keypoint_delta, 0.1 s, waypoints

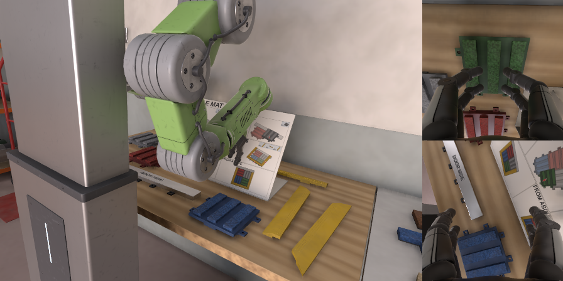R 38 326 809, -36 89 27, 79 14 60, 126, tips 18 -74 147, 18 74 147, -18 74 147, -18 -74 147. L -77 381 1263, -1 100 1, 83 1 -56, 34, tips 19 25 147, 18 -25 146, -18 -25 146, -18 25 146. Base. Camera 1227, 2 31 95, 100 -6 0

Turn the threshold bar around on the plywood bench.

R500500499501500501501500501 L500500499497499504504500499t500500500i500500500m500500500r500501500 B483545500
